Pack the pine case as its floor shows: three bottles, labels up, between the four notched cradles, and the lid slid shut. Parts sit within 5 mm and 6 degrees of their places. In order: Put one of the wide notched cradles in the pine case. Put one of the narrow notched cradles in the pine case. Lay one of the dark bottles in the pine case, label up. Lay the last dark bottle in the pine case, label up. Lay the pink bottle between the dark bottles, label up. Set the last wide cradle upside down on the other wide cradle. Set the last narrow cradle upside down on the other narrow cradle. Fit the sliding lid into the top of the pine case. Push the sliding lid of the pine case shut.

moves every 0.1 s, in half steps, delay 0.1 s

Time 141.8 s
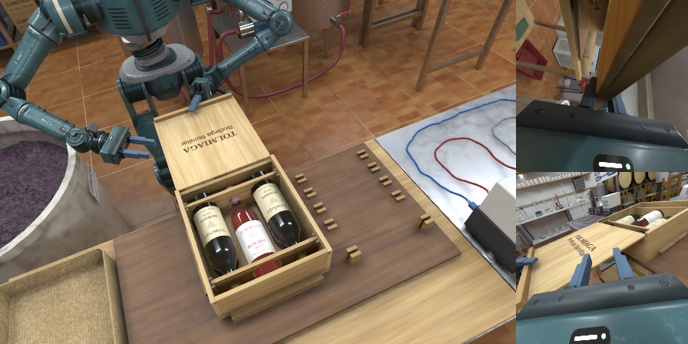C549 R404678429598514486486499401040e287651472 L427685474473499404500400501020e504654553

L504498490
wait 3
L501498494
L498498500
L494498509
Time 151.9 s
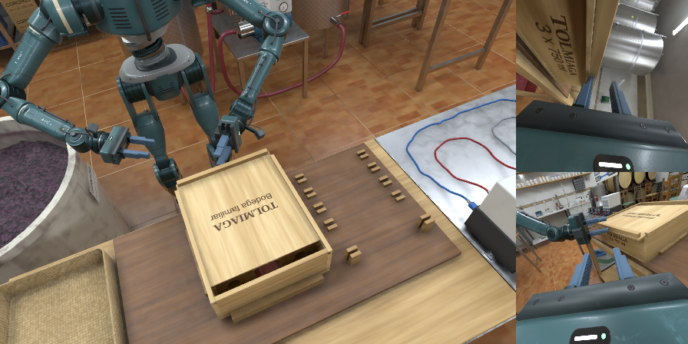C549 R404678429598514486486499401040e287651472 L454681416473500404500400500030e500646528

hold
hold
L501502494
L502502488
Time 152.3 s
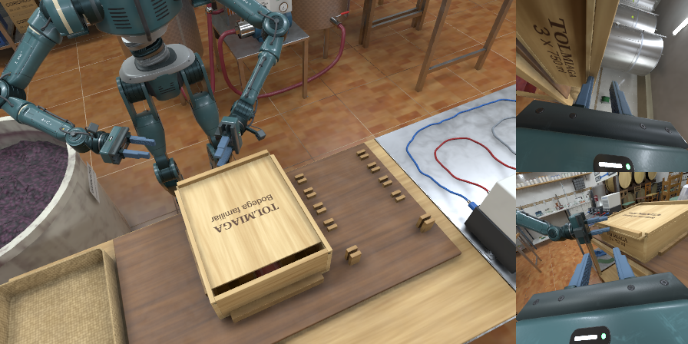C549 R404678429598514486486499401040e287651472 L455681415473500404500400500030e499646528

L505500483
L507498481e495492483
L509498481
L509500483
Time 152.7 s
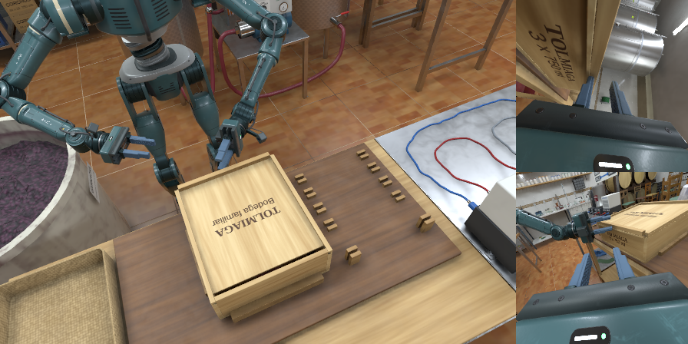C549 R404678429598514486486499401040e287651472 L456681411473500404500400500030e498645525

L504502489
L503500492
L501500496
hold
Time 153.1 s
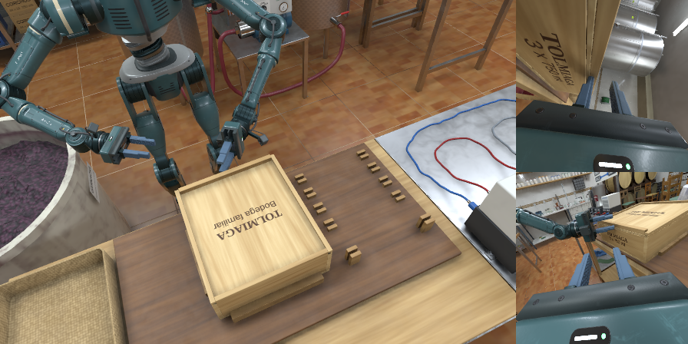C549 R404678429598514486486499401040e287651472 L456681410473501404500400500030e498645524

hold
R489496502500500500540 L501496508500500500540
R477490506 L504490523500500500540
R458482511 L506482546500500500540
R447476513 L511474567500500500540
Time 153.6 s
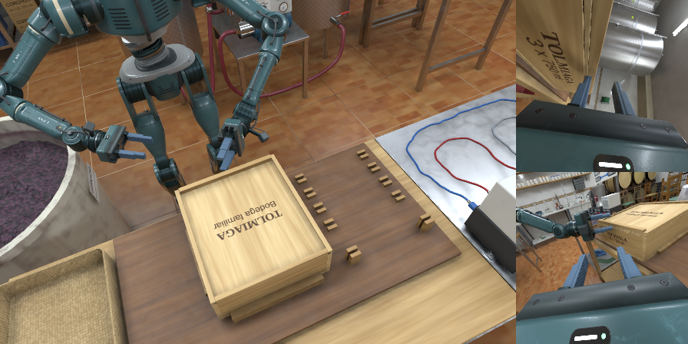C549 R400676430598514486486499401062e283648474 L457679415473501404500400499047e501644528

R453480512 L514468587500500500532e547474573
R468486509 L516464598
R485492504 L515464592
L513470579
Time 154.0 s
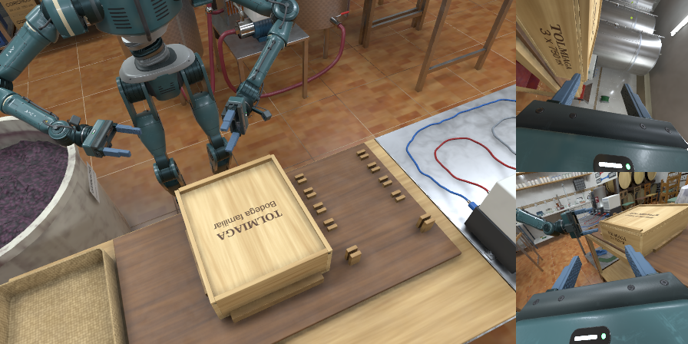C549 R393673433598514486486499401080e278644478 L461673431473501404500400499079e508640540

L507478554
L505486533
L502492514
hold
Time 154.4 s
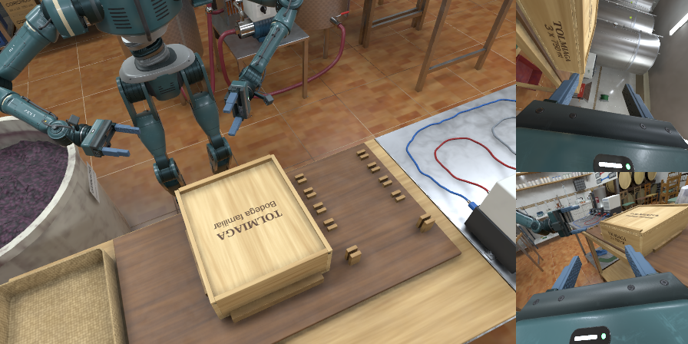C549 R392673432598514486486499401080e278644478 L462669442473501404500400499079e513636552

hold
hold
L500500500
hold
